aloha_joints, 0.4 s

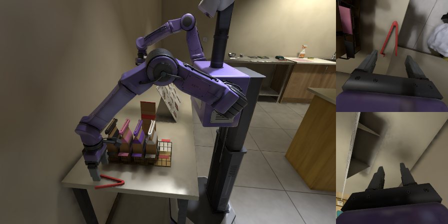R joints 170 12 -17 105 12 -73 68, 446 -400 1133, 0 1 -100, 89 46 0, 44. L joints 124 9 3 80 3 -53 12, 578 284 913, -1 0 -100, 6 100 0, 77. Torso joints 786. Base. Camera 330 764 1440, -5 -88 -47, -100 5 2
[2.171, 0.150, 0.053, 1.397, 0.055, -0.918, 0.217, 0.82, 2.961, 0.216, -0.304, 1.824, 0.202, -1.283, 1.186, 0.47, 0.786, 0.000, 0.000, 0.000]

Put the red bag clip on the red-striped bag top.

[2.112, 0.133, 0.072, 1.338, 0.051, -0.908, 0.207, 0.82, 2.957, 0.212, -0.363, 1.812, 0.216, -1.285, 1.121, 0.47, 0.786, 0.000, 0.000, 0.000]
